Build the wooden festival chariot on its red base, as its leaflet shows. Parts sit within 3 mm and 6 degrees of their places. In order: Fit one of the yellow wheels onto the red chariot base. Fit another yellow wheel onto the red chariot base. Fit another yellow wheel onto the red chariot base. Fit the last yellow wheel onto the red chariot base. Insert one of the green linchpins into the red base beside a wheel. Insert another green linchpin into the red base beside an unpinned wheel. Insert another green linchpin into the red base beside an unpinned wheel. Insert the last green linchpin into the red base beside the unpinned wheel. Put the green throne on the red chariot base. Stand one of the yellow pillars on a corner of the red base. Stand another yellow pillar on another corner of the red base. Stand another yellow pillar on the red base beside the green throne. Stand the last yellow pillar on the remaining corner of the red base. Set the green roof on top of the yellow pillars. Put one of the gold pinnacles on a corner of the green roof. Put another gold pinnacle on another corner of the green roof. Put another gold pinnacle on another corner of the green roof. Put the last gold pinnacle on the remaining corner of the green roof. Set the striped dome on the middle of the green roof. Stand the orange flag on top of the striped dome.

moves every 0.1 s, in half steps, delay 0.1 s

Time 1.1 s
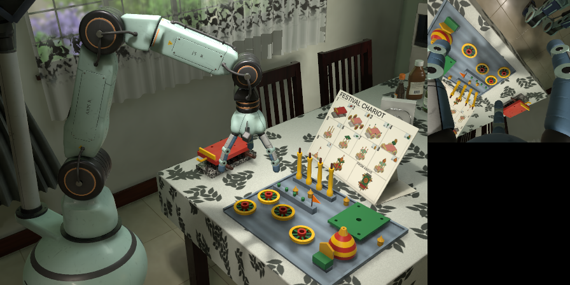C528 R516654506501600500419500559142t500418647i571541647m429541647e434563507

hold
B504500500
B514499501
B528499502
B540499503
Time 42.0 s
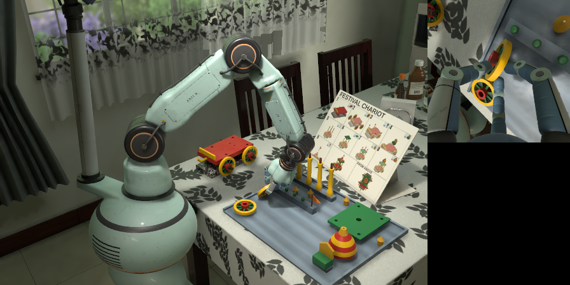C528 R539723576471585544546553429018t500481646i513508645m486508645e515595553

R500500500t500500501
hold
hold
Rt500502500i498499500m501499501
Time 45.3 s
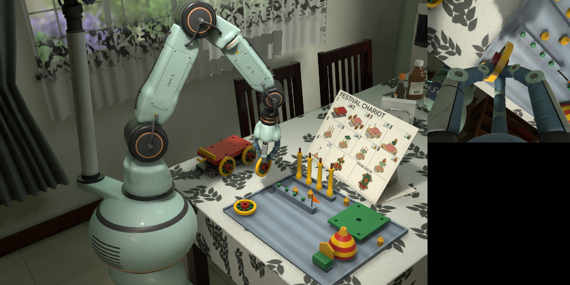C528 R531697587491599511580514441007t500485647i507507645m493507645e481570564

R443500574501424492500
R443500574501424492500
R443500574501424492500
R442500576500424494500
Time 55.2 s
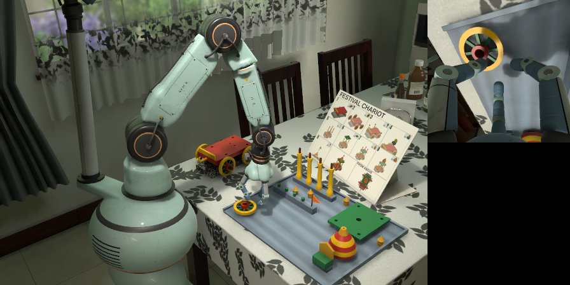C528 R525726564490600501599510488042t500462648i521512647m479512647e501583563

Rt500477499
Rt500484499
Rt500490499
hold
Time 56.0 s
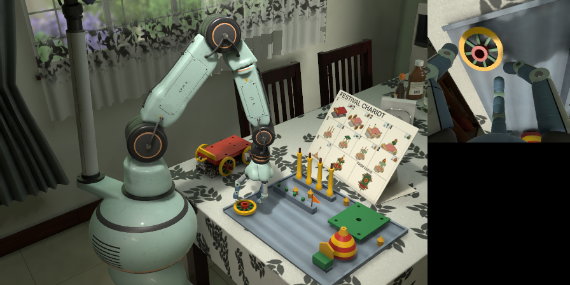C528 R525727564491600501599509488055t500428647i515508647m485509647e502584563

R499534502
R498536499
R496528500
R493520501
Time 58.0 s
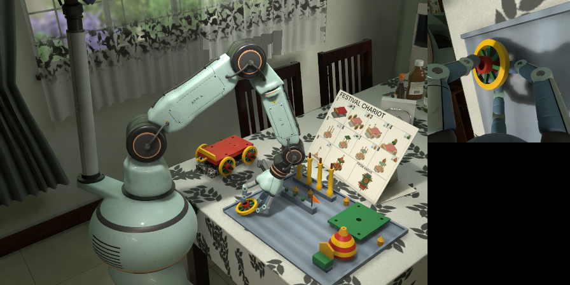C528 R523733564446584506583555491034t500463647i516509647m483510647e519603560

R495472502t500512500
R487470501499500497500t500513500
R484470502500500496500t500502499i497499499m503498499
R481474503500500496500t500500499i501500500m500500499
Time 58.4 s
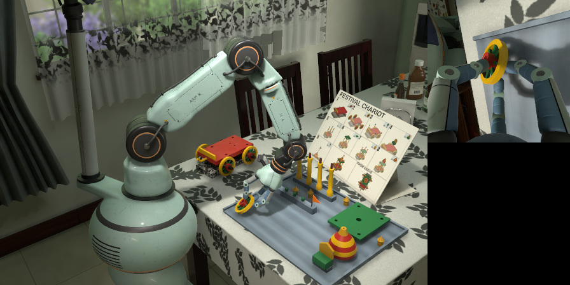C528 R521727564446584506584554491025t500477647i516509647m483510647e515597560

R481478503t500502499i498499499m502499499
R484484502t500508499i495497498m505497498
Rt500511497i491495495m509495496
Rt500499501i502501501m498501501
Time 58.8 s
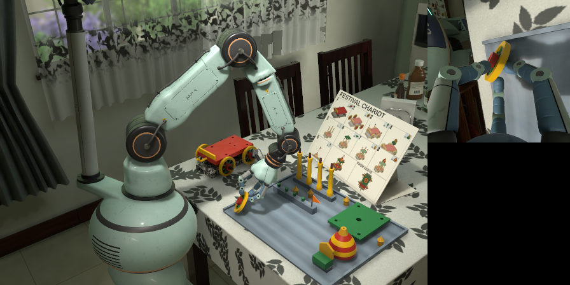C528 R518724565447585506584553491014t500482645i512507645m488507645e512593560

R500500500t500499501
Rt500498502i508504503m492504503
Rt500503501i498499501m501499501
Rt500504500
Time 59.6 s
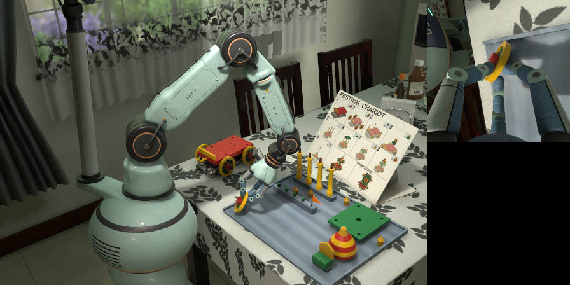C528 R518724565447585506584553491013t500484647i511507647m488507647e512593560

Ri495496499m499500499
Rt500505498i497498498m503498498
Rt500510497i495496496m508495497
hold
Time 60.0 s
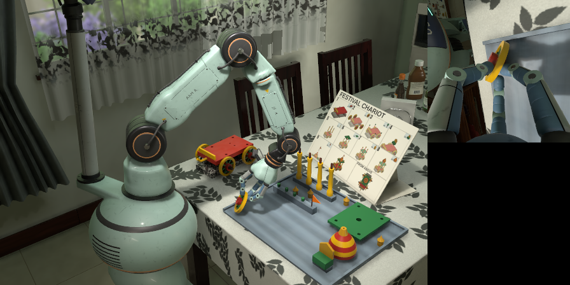C528 R518724565447585506584553491009t500484647i508506646m490507646e512593560

R500496500t500507497i497495497m505496498
R500488500501500498500i496495497m504496498
R500478500499500491500
R496468500497500477500
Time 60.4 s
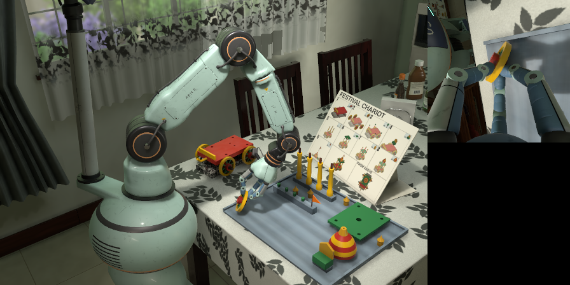C528 R518721565450586506586551491007t500484647i507506646m493506645e509590560

R493464501495500465500
R493466501497500462500
R493474501498500464500
R496482500496500472500
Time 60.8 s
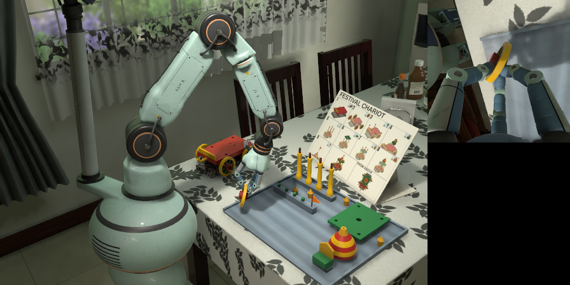C528 R517714565475597503596526489007t500484647i507506646m493506645e494577560

R498488499496500483500
R500494500499500493500
Rm502495497
hold
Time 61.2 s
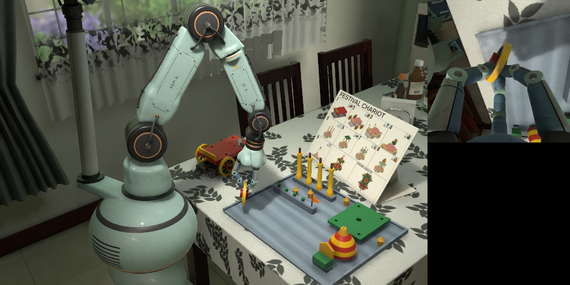C528 R517713565482598502598518489007t500484647i507506646m493506645e490574560

hold
R500488500m504496498
R499472502
R498448510501494498500
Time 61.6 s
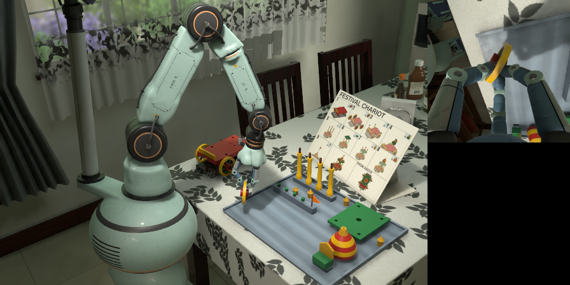C528 R517710565482598502598518489007t500484647i507506646m493506645e487572560

R495432522501488498500
R489438552503472499500
R482456584503454497500
R477480607506442496500
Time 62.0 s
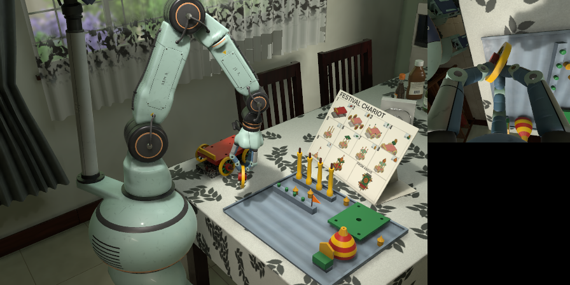C528 R515697576484599500598516510007t500484647i507506646m493506645e474567561

R472494623508432497500
R473500627509430495500
R472502629509428495500
R470502633509428495500
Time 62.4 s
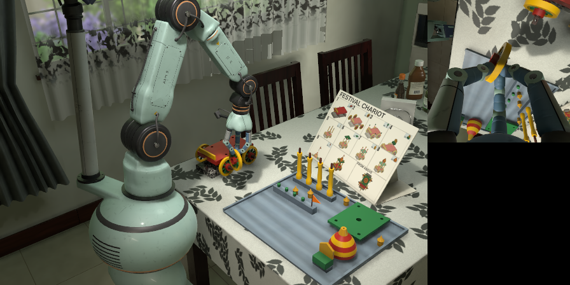C528 R509696603489599497580510559007t500484647i507506646m493506645e471568571

R470502633508428497500
R472502629505428498500
R473502632505426498500
R474504630505430498500
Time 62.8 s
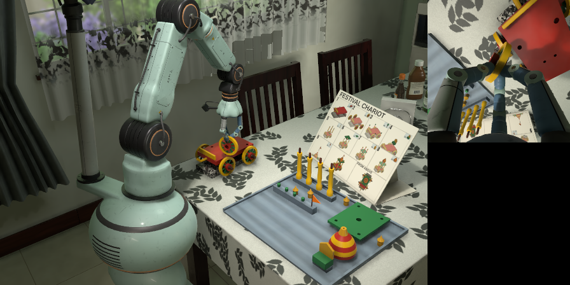C528 R502696632494600496538507592007t500484647i507506646m493506645e471574584

R471504631503428497500
R471502631502428496500
R470502633501428498500
R471502631501428498500
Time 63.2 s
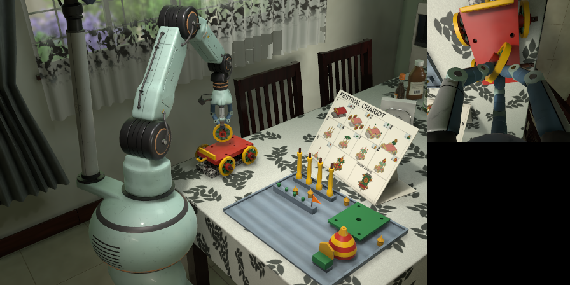C528 R496696661499600494484506599007t500484647i507506646m493506645e469584600

R472506623502432496500
R475522607501442498500
R481542587501452498500
R489558556503468499500
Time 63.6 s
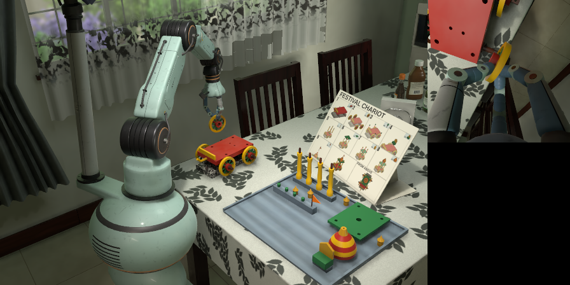C528 R491701684504600493443507582007t500484647i507506646m493506645e466599615

R495566526503484499500
R499568508
R500564500
R501550498
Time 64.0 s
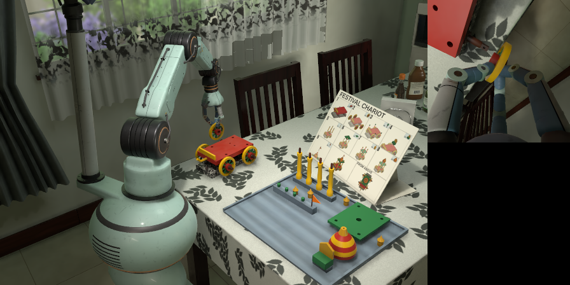C528 R490715688504600494437507578007t500484647i507506646m493506645e467608620

R501534498
R501518498
R500506500
hold
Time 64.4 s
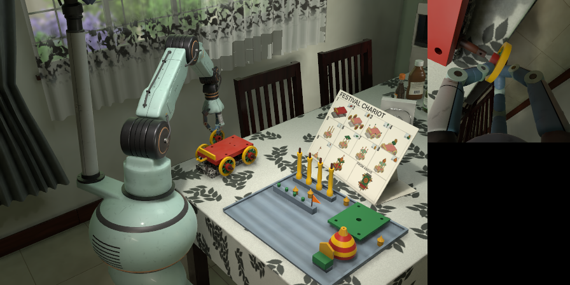C528 R490720688505600495437507578007t500484647i507506646m493506645e468610621

hold
R504502495
R510506491498500499500
R512504488
R512502486
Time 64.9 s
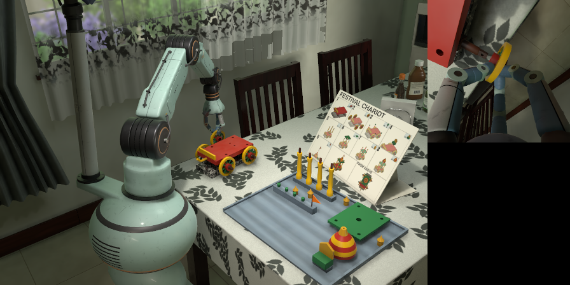C528 R491721686505600494438508578007t500484647i507506646m493506645e468610621

R513500484
R513500484
R512500486
R511502485
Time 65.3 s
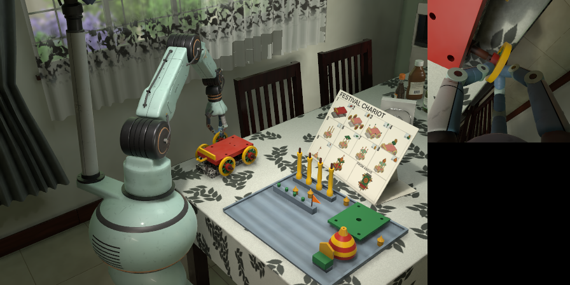C528 R494721683505600494438508578007t500484647i507506646m493506645e470608619

R509500489
R508500492
R505502493
hold
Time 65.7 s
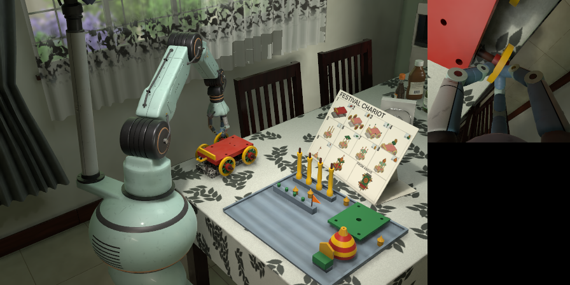C528 R496721681505600494437508578007t500485647i506507645m493507645e471607619

hold
R499502502
R495502507
R491502511
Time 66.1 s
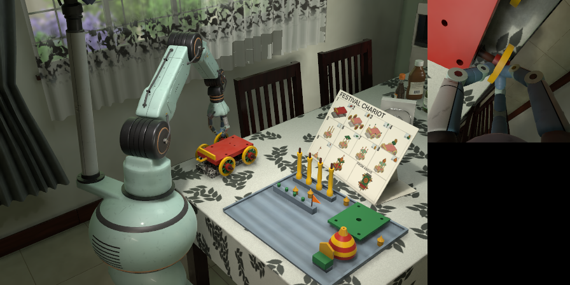C528 R495721681505600494438508578007t500485647i506507645m493507645e470608619

R487500516
R487500516
R491500511
R495500507
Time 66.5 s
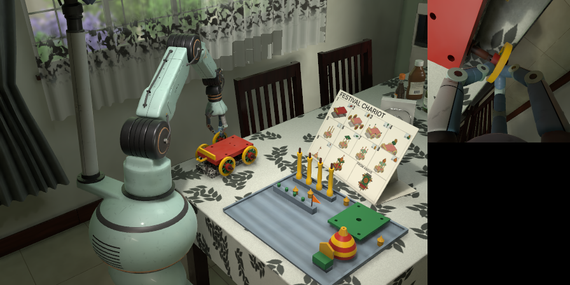C528 R493721684505600494438508578007t500485647i507506645m493507645e469609620

hold
hold
hold
R498500504497502497500
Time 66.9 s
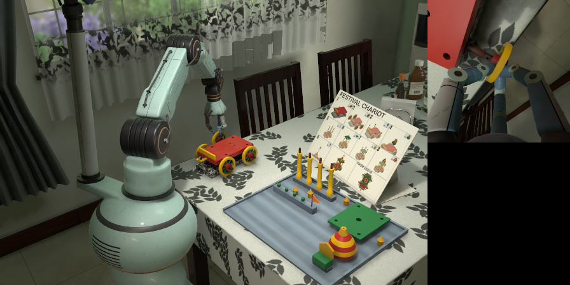C528 R492721685505600494438508578007t500485647i507506645m493507645e469609621

R498500506495502496500
R501500498497500497500
R506500490
R510500487
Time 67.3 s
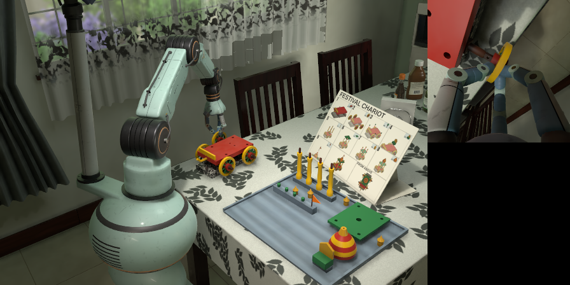C528 R493721684507599492438511578007t500484647i507506645m493507645e468610621

R512500488
R512500488
R512500488
R509500489
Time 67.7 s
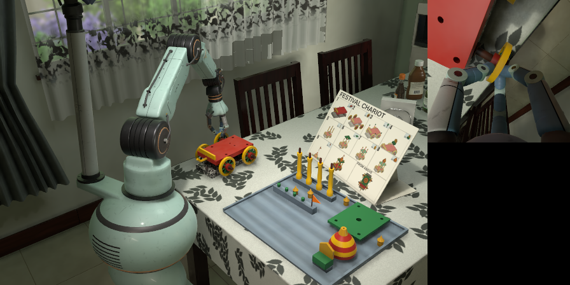C528 R495721682507599492438511578007t500485647i507506645m493507645e470608620

R505500493
R502500496
hold
hold
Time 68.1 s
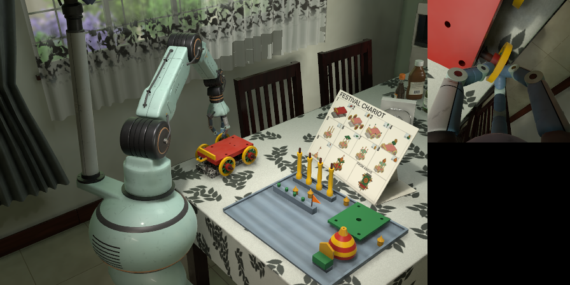C528 R496721681507599492438511578007t500484647i507506645m493507645e470608619

Rt500505498i497496498m502497498
Rt500502499i499499499m501499499
Rt500499500i501501500m499501500
Rt500497500i503502500m497502500
Rt500495500i505502500m495502500
Rt500492500i512505501m489504501
Rt500496500i510503501m491503501
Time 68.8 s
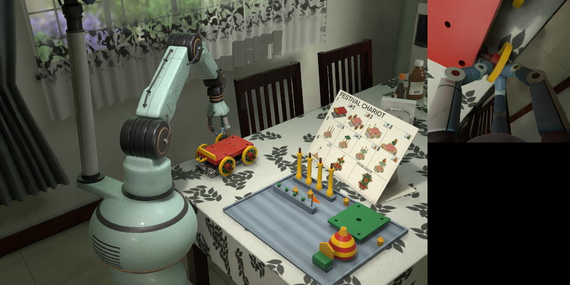C528 R496721681507599492438511578017t500479647i511509646m488509645e470608619

Rt500499500m493502501
R500500500498500499500
R499498502493500495500
R499496502489500491500
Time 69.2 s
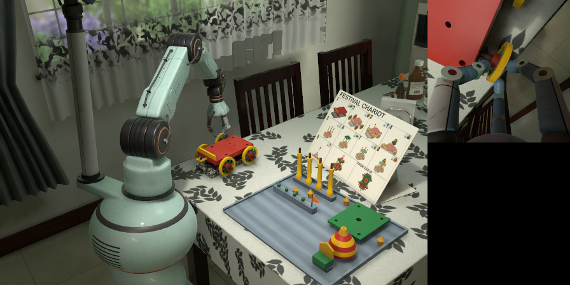C528 R496721681509599490438513578027t500478647i518511646m482511646e470609620

R497496501482498486500
R499494502479498483500
R503496497482500486500
R509498489490500492500
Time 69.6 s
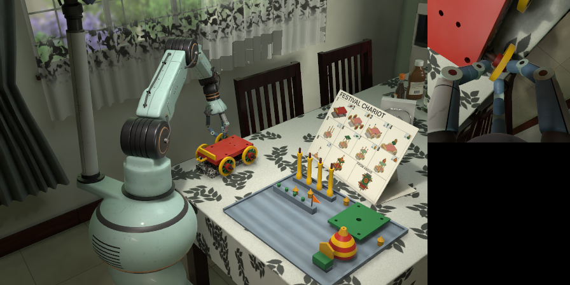C528 R496720680519595477440530574027t500478647i519511646m481511646e466614624

R513500484495500496500
R513500484497500497500
R512500488496500498500
R508500490
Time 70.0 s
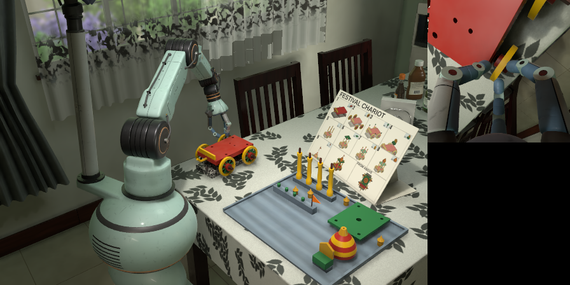C528 R499720677521594474441534573027t500478647i519511646m481511646e467613623

hold
R502500496
Rm499500501
hold
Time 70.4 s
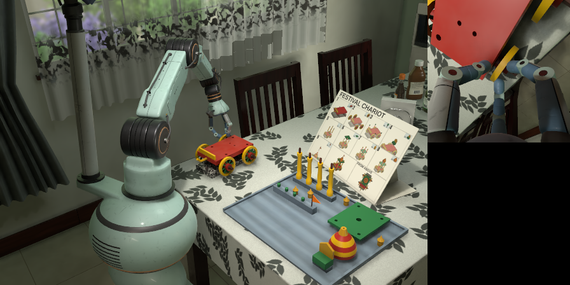C528 R500720676521594474441534573028t500478647i518512646m481512646e467613623

R500498500t500504499i497497500m503497500
R497488503504500502500i497497499m503497499
R495476507507498505500t500507497i492494496m508494496
R499466497510498508500t500509497i489493495m511493495
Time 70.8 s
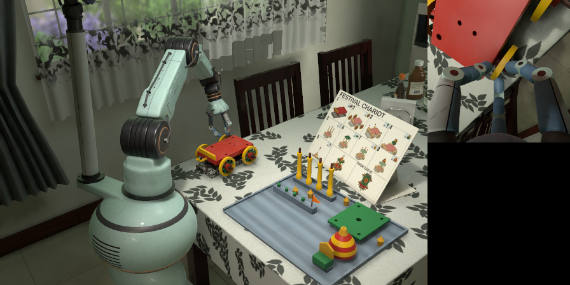C528 R499717677520595476440531574020t500482646i515509645m484509646e467610622

R505466483511500509500
R523476455511500509500t500497502i503502502m498501502
R542490426510502508500i507504504m493504504
R556494402510502508500m493504504
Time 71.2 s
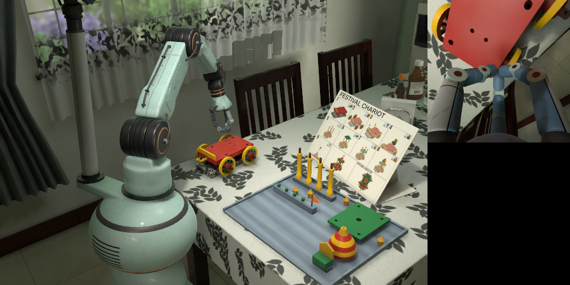C528 R504712668514598484438521576013t500484646i512507645m488507645e471599613

R561494391510502508500
R559496397510502508500
R549498414508502508500
R534500439507500505500
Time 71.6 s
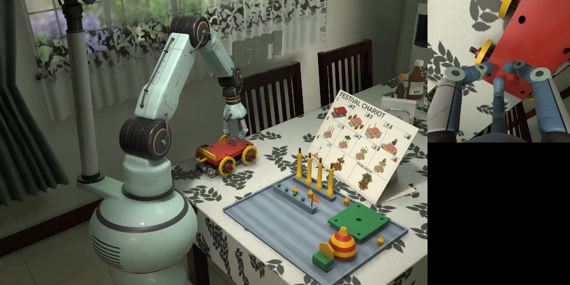C528 R516711646508599492438511578019t500482646i515509646m485509647e478588600

R528502449505500504500
R534502440504502506500
R544502427506502507500
R540502430507502505500
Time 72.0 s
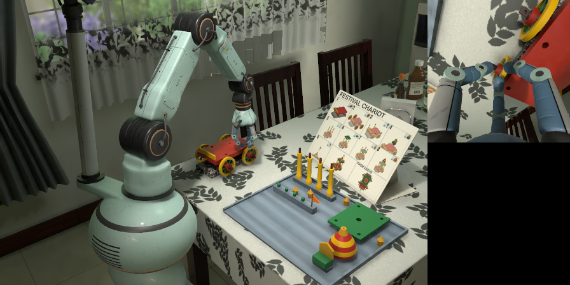C528 R524712633504600496439505579019t500482646i515509646m485509647e483585592

R534502440505502504500
R531502446505500504500
R534504440507500505500
R542506425508502506500
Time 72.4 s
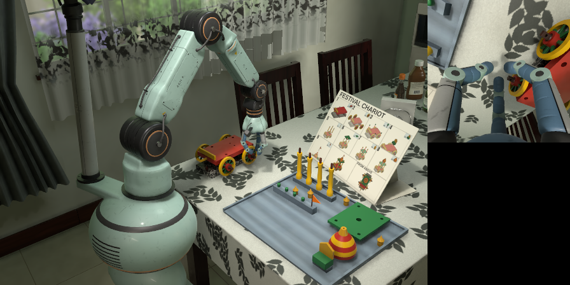C528 R531713620500600501439499579019t500482646i515509646m485509647e488583585

R552510407508502508500
R556512402508502508500
R555514404510502508500
R548518416508502506500
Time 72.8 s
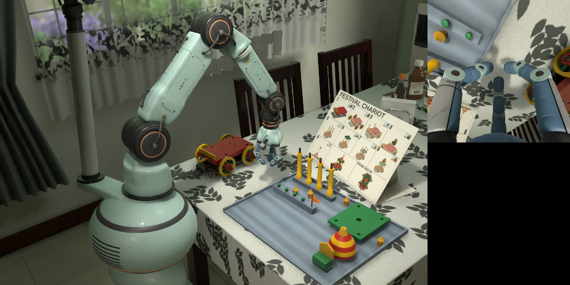C528 R543715600494599508441490580019t500482646i515509646m485509647e497584574

R537522433507500505500
R520526463
R508528486
R501518498
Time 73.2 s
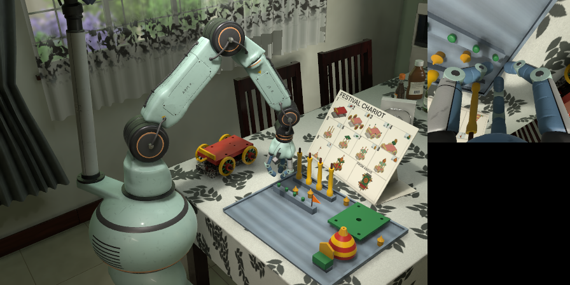C528 R548720590492599511441486579019t500482646i515509646m485509647e504588570

hold
R500500500
hold
hold
R500508500
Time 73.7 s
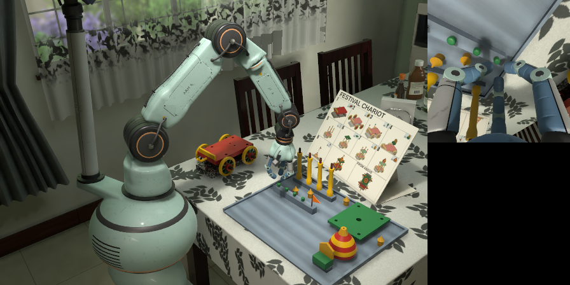C528 R548721590492599511441486579019t500482646i515509646m485509647e504589570

R500518500
R500528500
R498536499
R498532499
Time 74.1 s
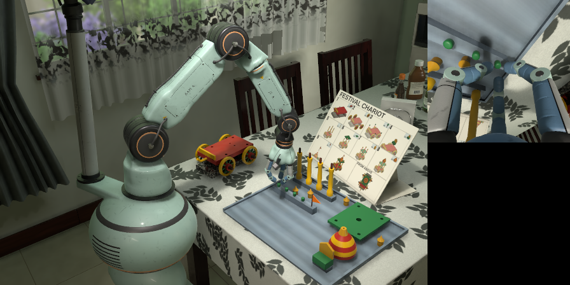C528 R548727590492599511441486579019t500482646i515509646m485509647e507593571

R500522500500502500500
hold
R500502500
hold
